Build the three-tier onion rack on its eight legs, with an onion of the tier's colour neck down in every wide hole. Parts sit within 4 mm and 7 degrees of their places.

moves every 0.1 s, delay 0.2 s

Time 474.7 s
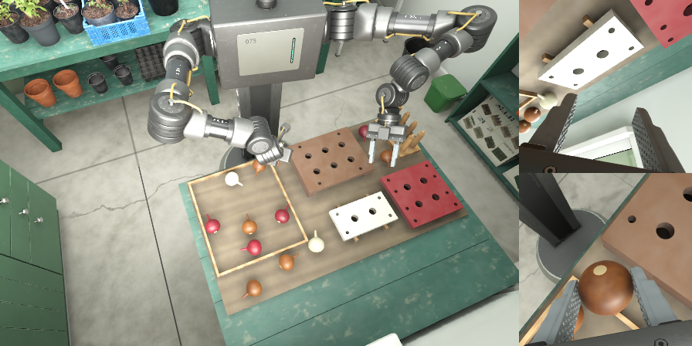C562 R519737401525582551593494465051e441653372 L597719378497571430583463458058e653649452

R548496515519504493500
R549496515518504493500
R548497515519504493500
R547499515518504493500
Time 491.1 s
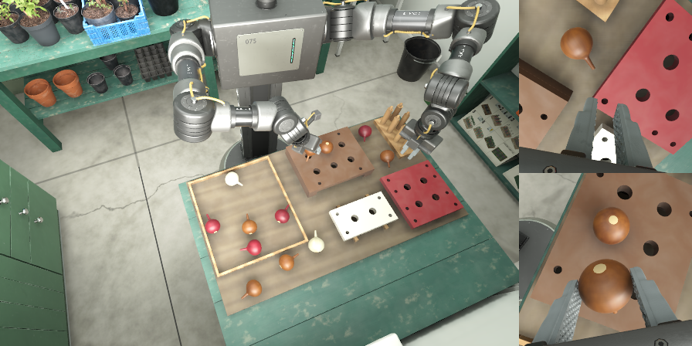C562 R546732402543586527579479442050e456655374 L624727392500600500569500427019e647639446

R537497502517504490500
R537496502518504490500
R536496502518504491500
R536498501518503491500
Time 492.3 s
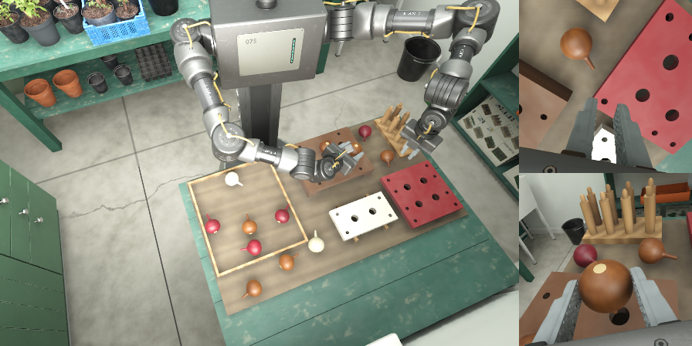C562 R584736403570536562567500425050e474693381 L624727392500600500569500427019e647639446

hold
hold
R499507500
R499514500
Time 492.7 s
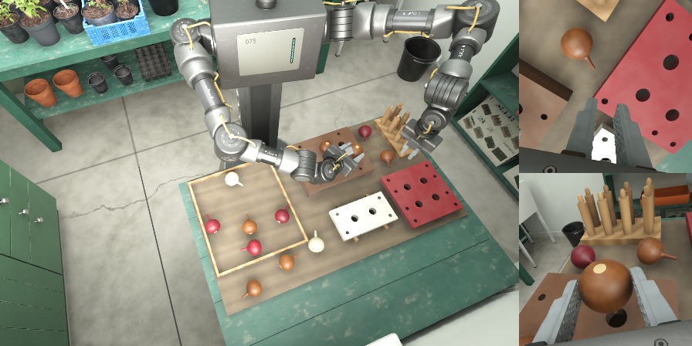C562 R585737403570535562566500425050e475695382 L624727392500600500569500427019e647639446

R499519500
R499518500
R499515500
R500510500
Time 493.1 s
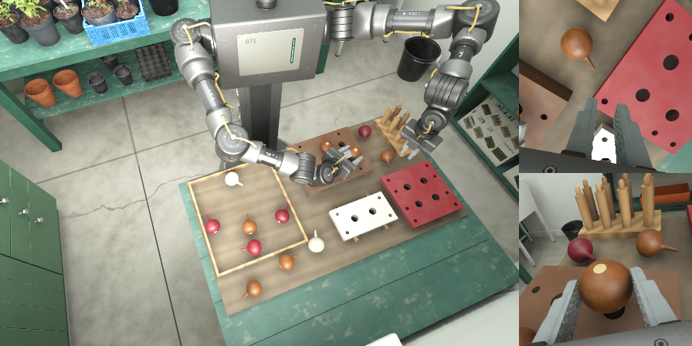C562 R585742403570535562566500425050e476697383 L624727392500600500569500427019e647639446

R500506500
R499503500500500500510
R499503500500500501507
hold
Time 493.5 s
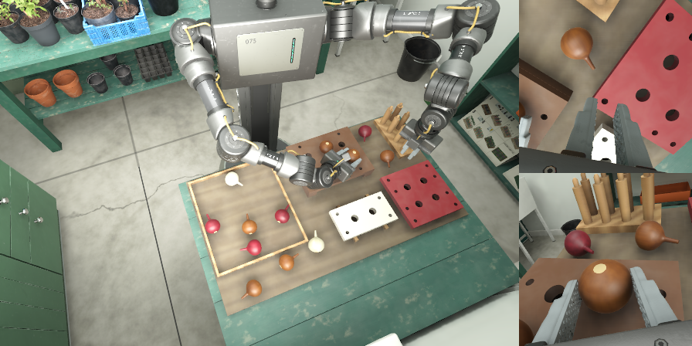C562 R585746403570534562567500425050e477699384 L624727392500600500569500427019e647639446

hold
hold
hold
hold
hold
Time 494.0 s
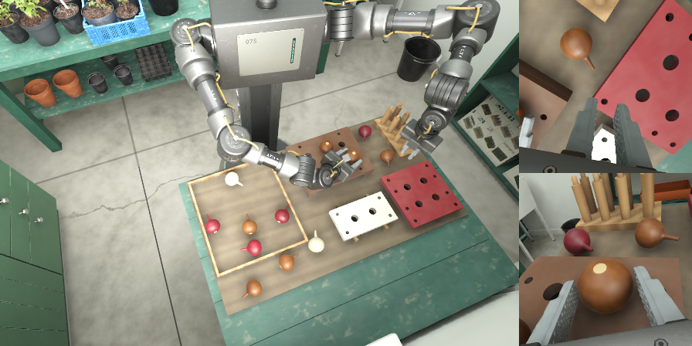C562 R585747403570535563567501425057e477699384 L624727392500600500569500427019e647639446

hold
R498496498499500501500
R495490494497501502500
R489481488493501504500
R484474483490501507500
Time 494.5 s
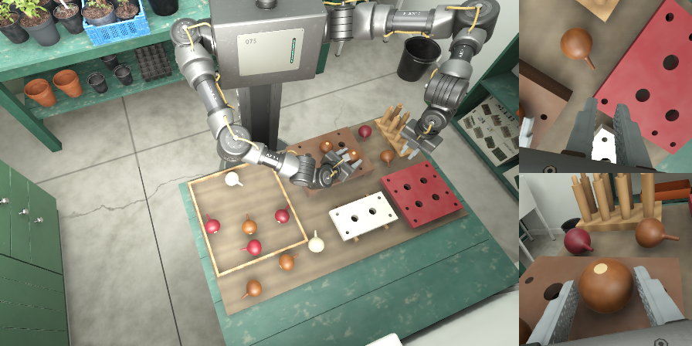C562 R585746403570536562567501425057e477699384 L624727392500600500569500427019e647639446

R479469478487500509500
R476468475485500511500
R476475474484501512500
R477483475483501512511
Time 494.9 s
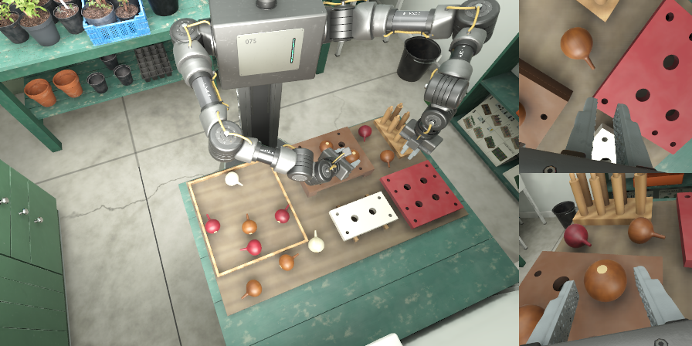C562 R579737397567549556566497425057e472686378 L624727392500600500569500427019e647639446

R478493476483501512500
R479499477483500513500
R480503477483500513500
R481503477483500513500
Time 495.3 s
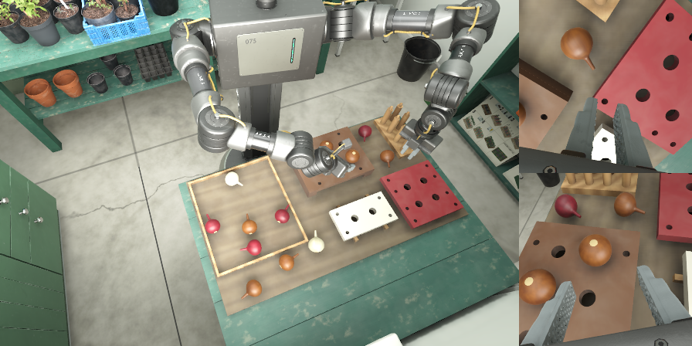C562 R570730387558570542566490425069e468667376 L624727392500600500569500427019e647639446

R480503477483501512500
R480502478483501512500
R479502477483501513500
R479501477484500513500
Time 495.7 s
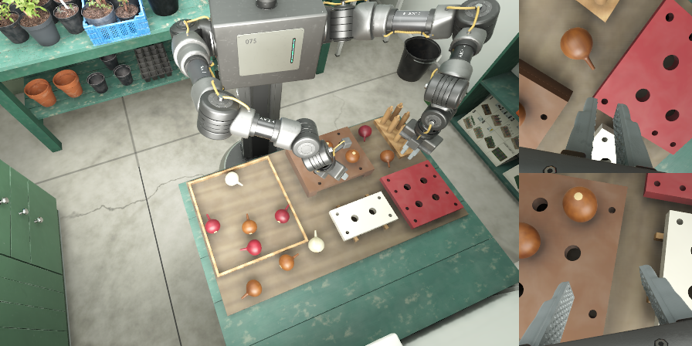C562 R562731378545586523567484428068e471655378 L624727392500600500569500427019e647639446

R479501477483500513500
R479501477483500513500
R480500477484500513500
R480500477484501513500
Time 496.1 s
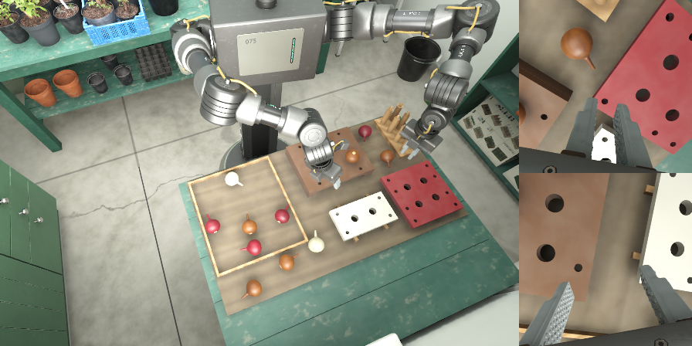C562 R554731368529596502570480432068e475645382 L624727392500600500569500427019e647639446

R482499480486501511500
R485500483488500509500
R489499488491500507500
R493500493494500505500
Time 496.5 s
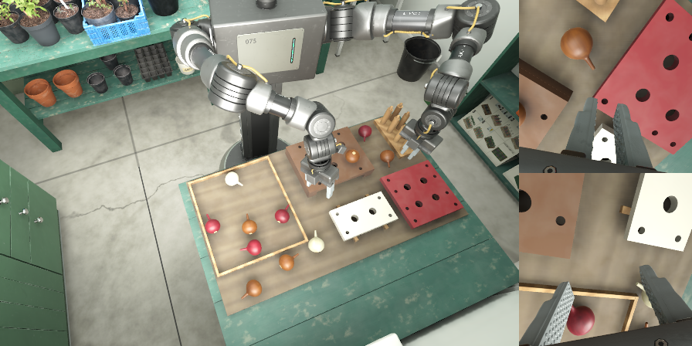C562 R547732360515597483573478435068e481640386 L624727392500600500569500427019e647639446

R497500497
hold
hold
B500500501
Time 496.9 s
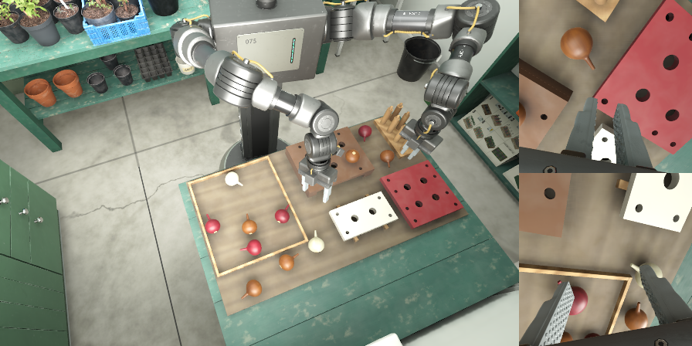C562 R543731356506596472575477438068e484638388 L624727392500600500569500427019e647639446

B500500507
B500500517
B500500531
R502499501 L502500502 B500500543
B500500554
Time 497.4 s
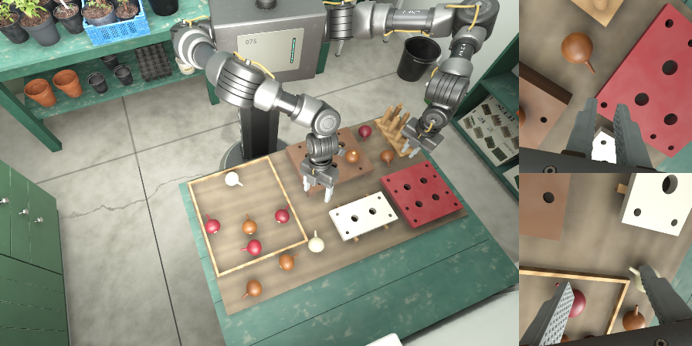C562 R546732357507596473576477439068e487638388 L626727394500600500570500429019e648639449

R502499502 L502500502 B500500561
B500500568
B500500573
B500500575
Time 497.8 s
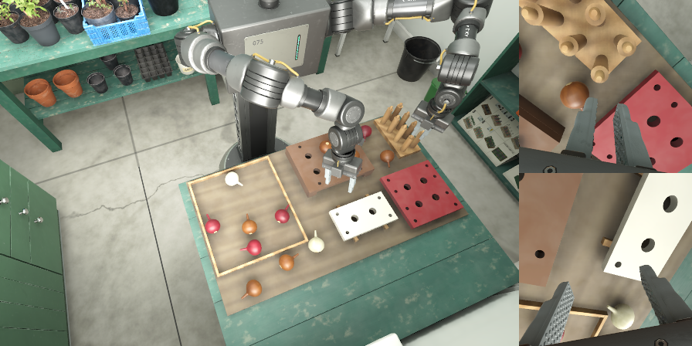C562 R567731366511596474585477452068e503638387 L640727415500600500580500441019e653639472

L500500501 B500500575
R500500500 B501500574
B501500570
B500500564
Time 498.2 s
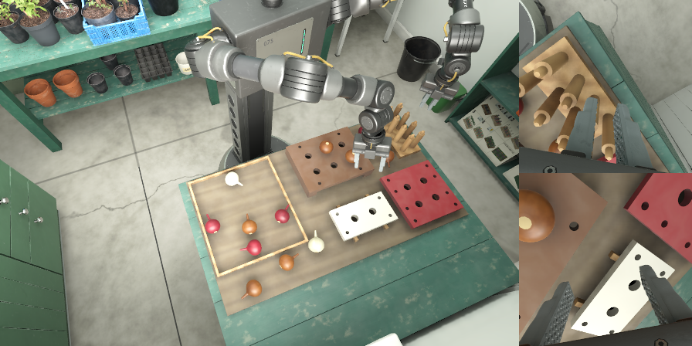C562 R591731381516596477593477470068e527638391 L653727445500600500591500458019e654639508

B500500556
B500500547
L499499499 B500500535
R499500498 L499499498 B500500523
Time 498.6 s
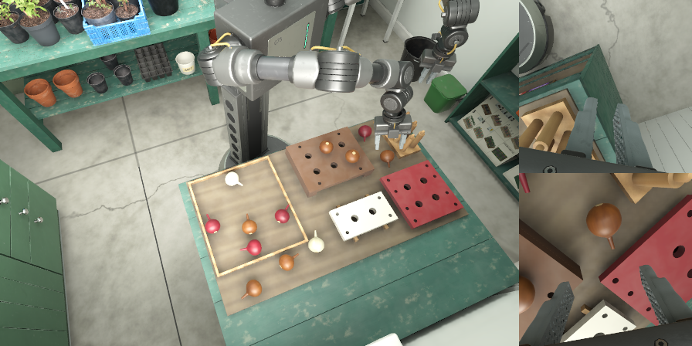C562 R613732403520596481597477489068e547639398 L660727477500600500597500477019e649639538

L499499497 B500500510
R498500497 L499499497
hold
hold
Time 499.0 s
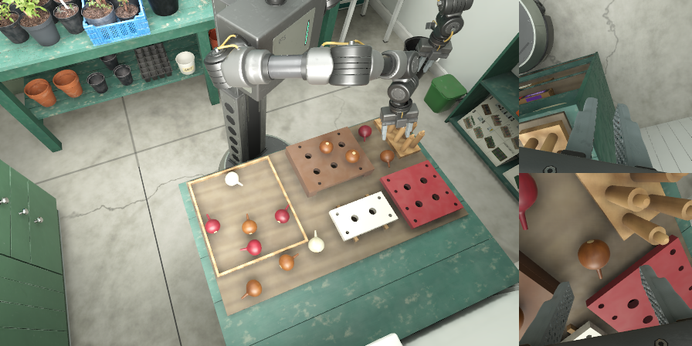C562 R621731414522596482597477499068e554638402 L661727493500600499599500487019e645639549

L500500500
hold
hold
hold
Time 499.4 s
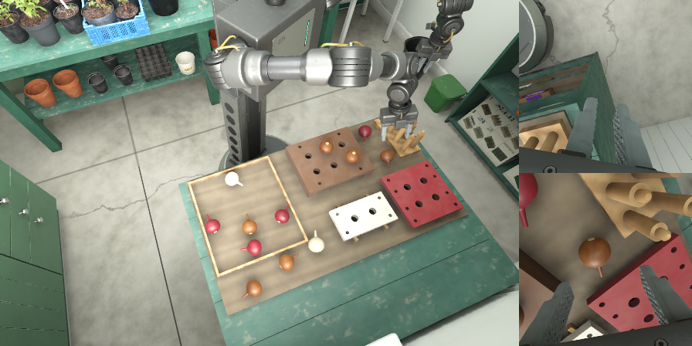C562 R620731413522596483597477498068e554638402 L661726492500600500599500486019e645639548

hold
R499498500
R500497500
R500496499
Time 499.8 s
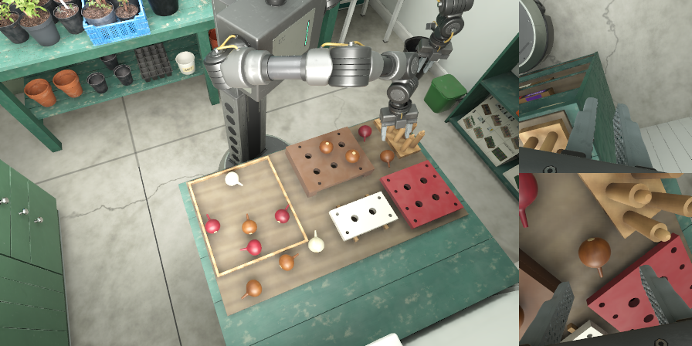C562 R620731413522596483597477498068e554638402 L661727492500600500599500486019e645639548

hold
R499499498500501500500
R499503498
R499509498
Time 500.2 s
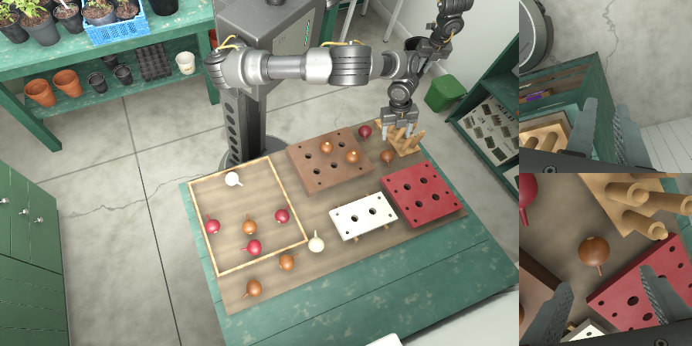C562 R620730413522596483597477498068e553638401 L661727492500600500599500486019e645639548

R499518499
R500526499
R500530499e506524496
R500529499e506528494
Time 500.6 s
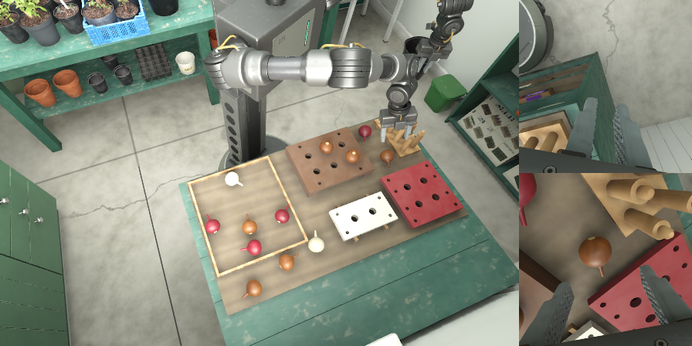C562 R620734412522596482597477498068e554640401 L661727492500600500599500486019e645639548

R499522499500501500500e504522495
R499514499
hold
R500502500
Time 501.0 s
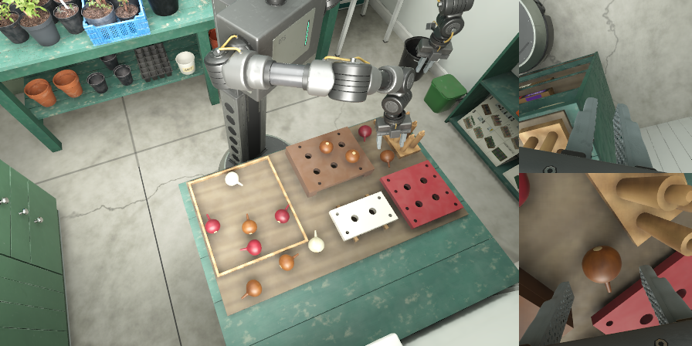C562 R620745412522596482597478497068e556649399 L661727492500600500599500486019e645639548

hold
hold
hold
R501507498
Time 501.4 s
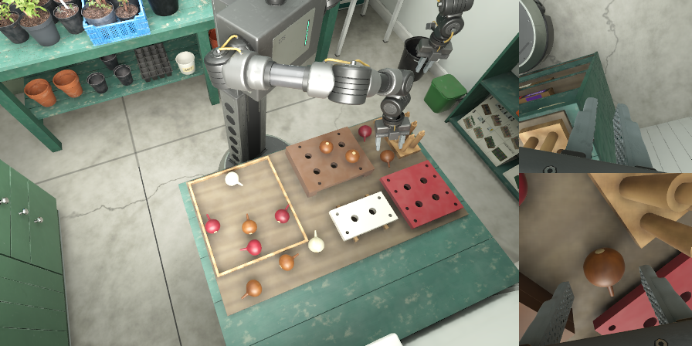C562 R620746412522596482597478497068e557651399 L661727492500600500599500486019e645639548

R502515497
R503521496500499500500e503521498
R504522495e503526497
R503520495
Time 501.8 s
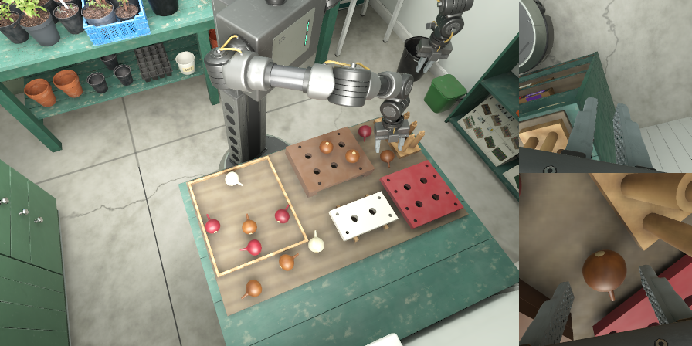C562 R620750411522596482597478497068e557653399 L661727492500600500599500486019e645639548

R503516497
R502510498
R501506499
hold
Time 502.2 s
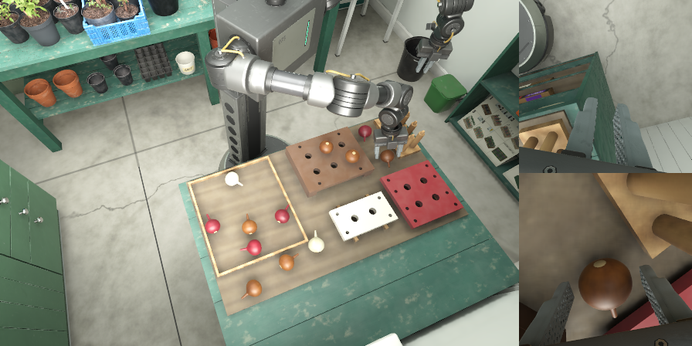C562 R622758409522596482597478498068e558661399 L661727492500600500599500486019e645639548

R500501500
hold
R500500500500500500476
hold
hold
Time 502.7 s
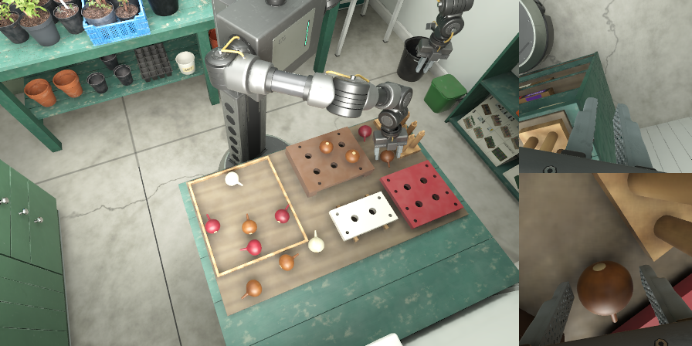C562 R622759409522596482597478498068e558662399 L661727492500600500599500486019e645639548

hold
hold
hold
R499497500500500500492
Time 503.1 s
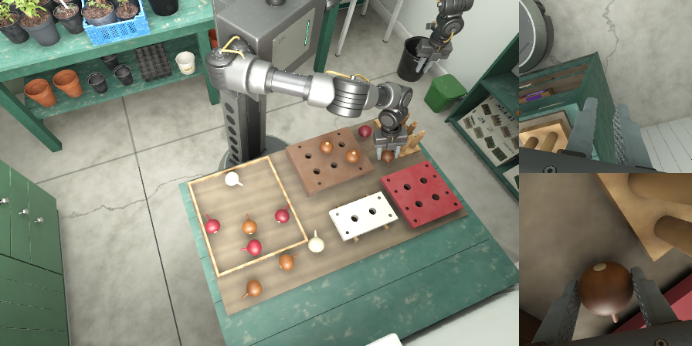C562 R622759409522596482597478498051e558662399 L661727492500600500599500486019e645639548

R499493500
R498485500501501499500
R494475500502501498500
R489465500505502496500
R482456500509504494500
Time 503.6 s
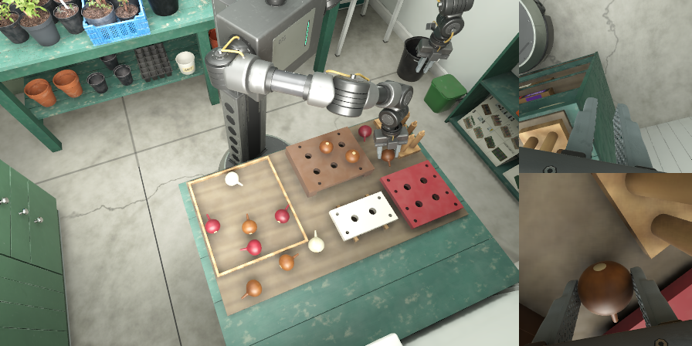C562 R622756409522596483597477497051e558660398 L661727492500600500599500486019e645639548

R476453499512506492500
R471453499515506490500
R469461500517506490500
R468470500517506490500
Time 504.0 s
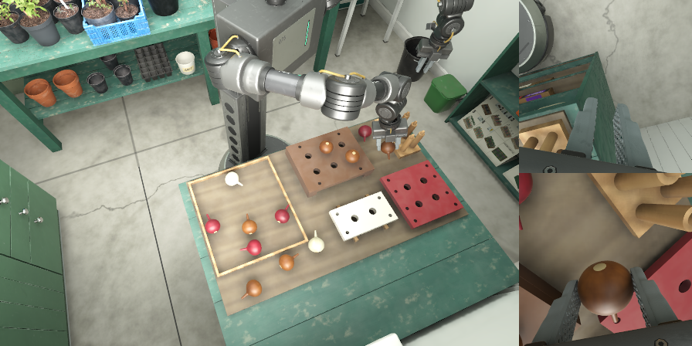C562 R616740409529595491595470490051e549649385 L661727492500600500599500486019e645639548

R468480500518507491500
R468490500518507491500
R467496500518506492500
R467498500518505492500
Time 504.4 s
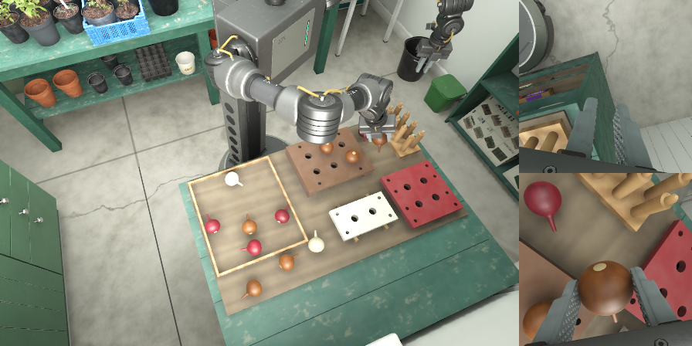C562 R603728409542590509589461474051e531646365 L661727492500600500599500486019e645639548

R468498500519505492500
R468498500519506492500
R468497500519505493500
R467497500519505493500
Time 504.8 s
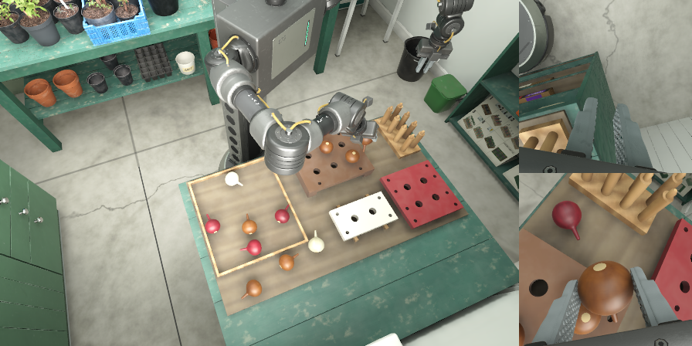C562 R592726409552582524582460459051e511655349 L661727492500600500599500486019e645639548

R467497500519504493500
R467497499519504494500
R467497499519503494500
R467497499520503494500e439524499
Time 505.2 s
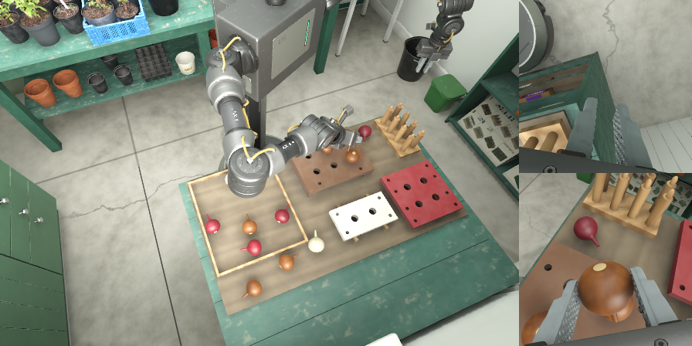C562 R578725409563566541574466442051e487668340 L661727492500600500599500486019e645639548

R467498499520502494500
R468500499520502494500
R467507499519502495500
R467515498520502495500
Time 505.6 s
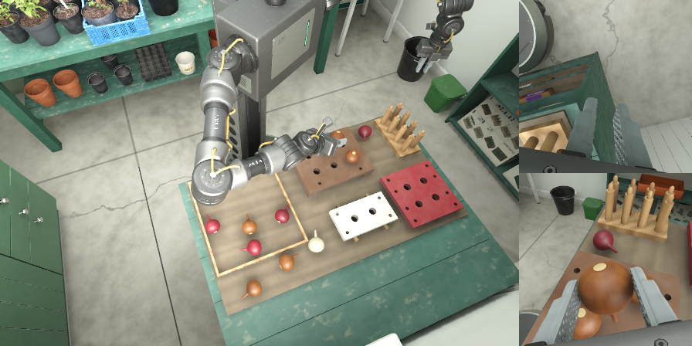C562 R565724408569548554569477431051e464678340 L661727492500600500599500486019e645639548

R469522498518501495500
R473526499516500496500
R479524499512500497500
R486518499509500498500
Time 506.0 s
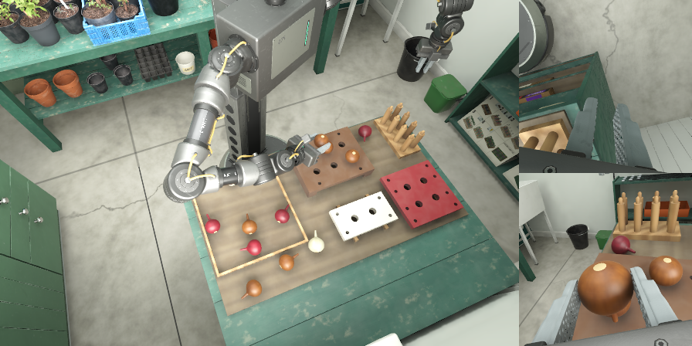C562 R552729408573528562566492426051e445687344 L661727492500600500599500486019e645639548

R493510500
R497504501
hold
hold
